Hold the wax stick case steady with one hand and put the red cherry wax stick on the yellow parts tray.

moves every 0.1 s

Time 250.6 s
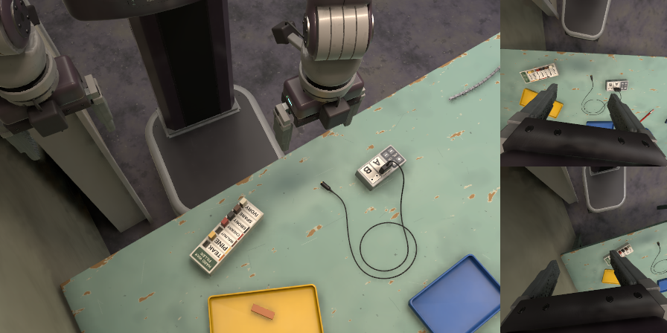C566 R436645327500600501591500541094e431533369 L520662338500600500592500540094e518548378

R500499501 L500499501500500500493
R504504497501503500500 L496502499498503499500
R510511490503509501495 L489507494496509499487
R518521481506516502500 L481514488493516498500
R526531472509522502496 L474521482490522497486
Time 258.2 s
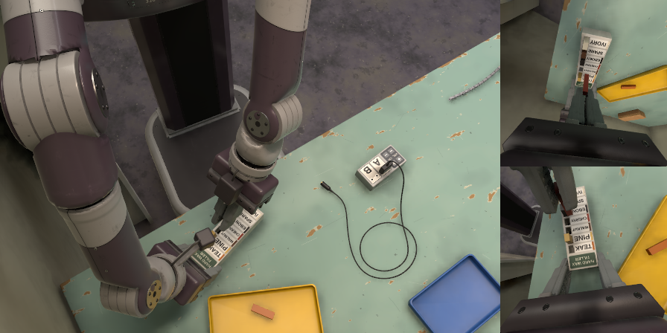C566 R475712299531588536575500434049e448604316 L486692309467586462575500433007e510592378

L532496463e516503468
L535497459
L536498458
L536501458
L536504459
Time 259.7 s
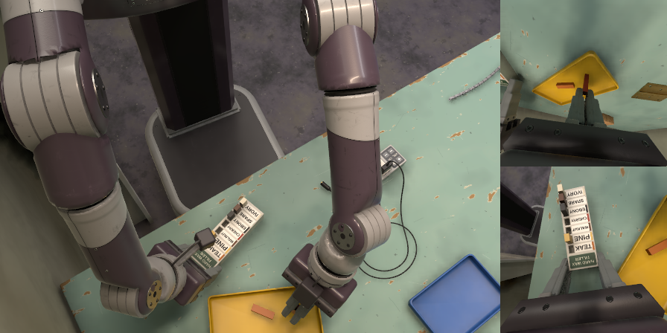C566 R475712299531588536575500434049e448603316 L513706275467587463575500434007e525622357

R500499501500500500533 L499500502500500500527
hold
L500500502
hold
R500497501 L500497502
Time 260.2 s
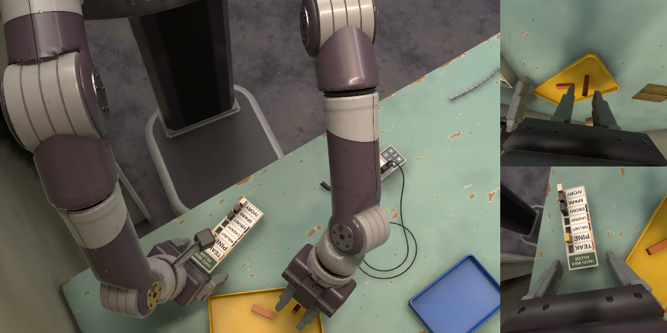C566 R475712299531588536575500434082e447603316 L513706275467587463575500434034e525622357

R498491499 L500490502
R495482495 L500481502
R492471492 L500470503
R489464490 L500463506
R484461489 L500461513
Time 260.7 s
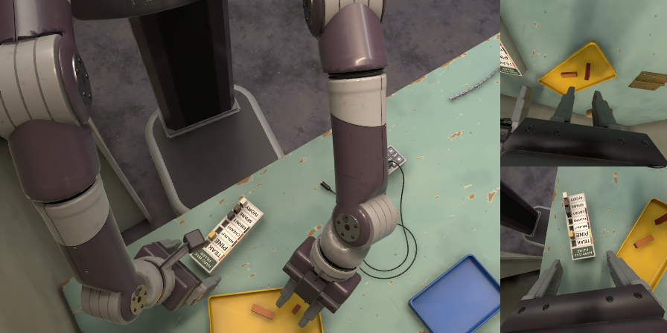C566 R472701295531588535575500434082e445594315 L513695276467586462575500434034e525610357

R481464489 L500465519
R482474491 L500474520
R484485495499500500500 L500484518
R490493499 L500493512
R496497501
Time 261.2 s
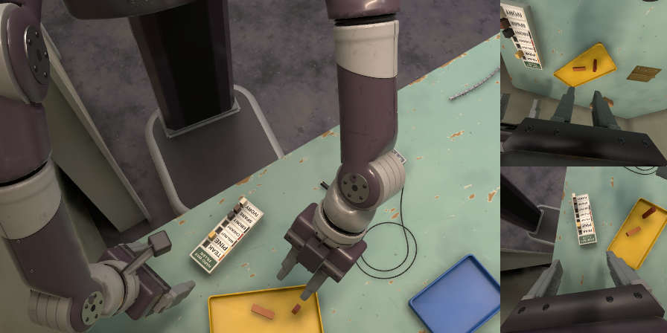C566 R464690291531588534575499434082e439586316 L513683284467587462575500434034e524594362

hold
hold
hold
hold
hold
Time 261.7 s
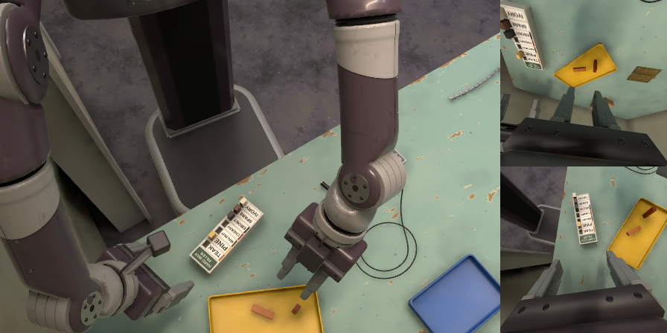C566 R463690291531588535575499434082e439586316 L513684284467587463575500434034e525594362

hold
hold
hold
hold
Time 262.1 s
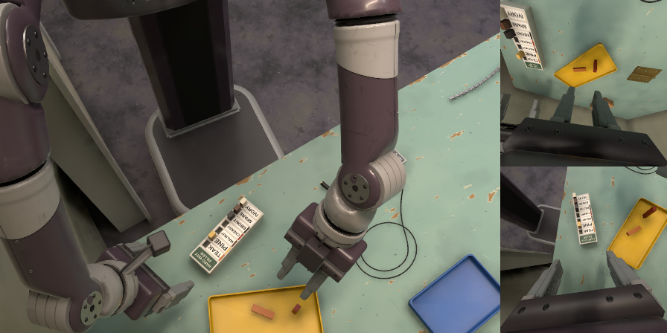C566 R463690291531588535575499434082e439586316 L513684284467587463575500434034e525594362

hold
hold
hold
hold
hold
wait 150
done
